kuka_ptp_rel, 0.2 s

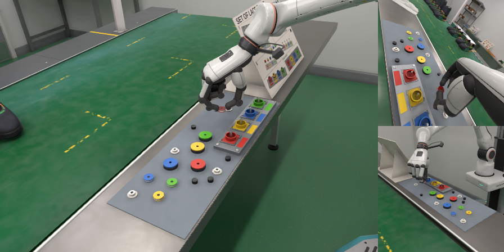R joints -2 21 93 27 54 -87, 691 145 44, 3 3 -100, 64 77 4, 7, tips 24 45 155, 25 84 157, 9 62 97, -14 58 87, -30 57 78. Torso joints 312. Camera 184 839 551, 57 -61 -55, -76 -65 -6

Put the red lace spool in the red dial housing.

PTP_REL {A1 -4.22, A2 -6.54, A3 7.78, A4 -0.88, A5 -8.46, A6 12.92}
GRIP(0.0)
